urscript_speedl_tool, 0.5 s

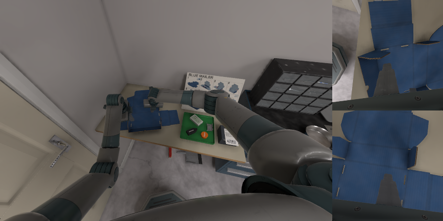R -110 728 605, -17 93 32, 98 13 15, 0. L -240 695 497, 8 97 24, -14 -23 96, 0. Base. Head -12 50. Camera 794, 0 77 64, 100 0 0

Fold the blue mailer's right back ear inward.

speedl(in_tool([0.178, 0.052, 0.069, -0.17, 0.17, -0.05]), a=5) # right
rq_move(255) # right
speedl(in_tool([-0.060, 0.015, 0.141, 0.04, -0.31, -0.03]), a=5) # left
rq_move(255) # left
set_base([0.000, 0.000, 0.000])
set_head([0.00, 0.00])
